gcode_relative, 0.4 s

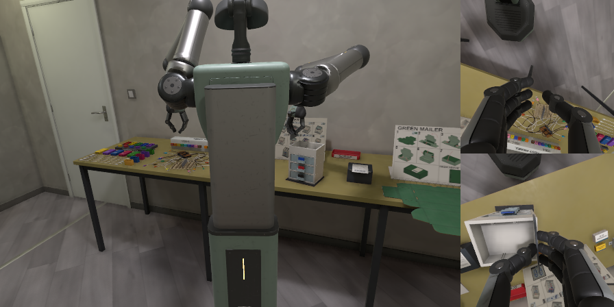R 555 -269 265, 7 10 -99, 52 85 12, 0, tips 0 -8 144, 23 7 146, 0 7 146, -23 7 146. L 396 328 336, 1 1 -100, -1 100 1, 15, tips 0 17 144, 23 -15 146, 0 -16 146, -23 -15 146. Base. Camera -933 -40 659, 94 8 -32, 7 -100 -4

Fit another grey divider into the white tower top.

T1 G91 G1 X1.3 Y2.0 Z-0.2 A-0.1 B0.1 C0.0 S0.0
T2 G91 G1 X1.4 Y2.1 Z-1.1 A-0.1 B0.1 C0.0 S16.0
M100 (base) -9.3 -15.3 -1.8
